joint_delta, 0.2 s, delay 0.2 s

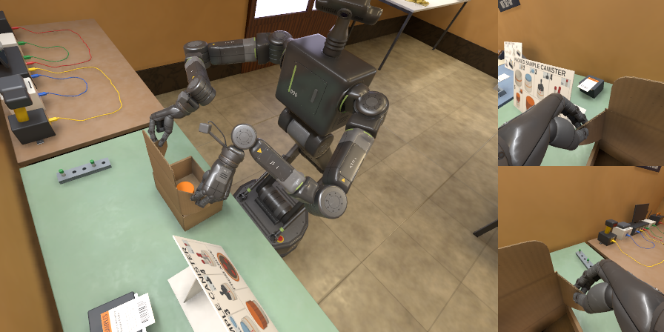R joints 76 36 -76 105 32 -89 125, 582 -133 1015, 42 35 -84, 65 -76 0, 0, tips 16 41 124, 24 55 126, 6 53 124, -10 42 56, -22 42 51. L joints 60 24 -52 102 18 -101 107, 582 119 1017, 38 -31 -87, -64 -77 -1, 0, tips 15 -39 124, 23 -52 126, 6 -51 124, -10 -42 56, -22 -41 51. Torso joints 319. Base. Camera 774 483 1648, -47 -46 -76, -80 59 14

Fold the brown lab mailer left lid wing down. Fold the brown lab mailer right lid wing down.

R496455496502483447540500t501515494i498490496m500494498r500500500l500500499 L483472488520458483553500t503483494i498511495m500505499r500499499l500499500 B500500500
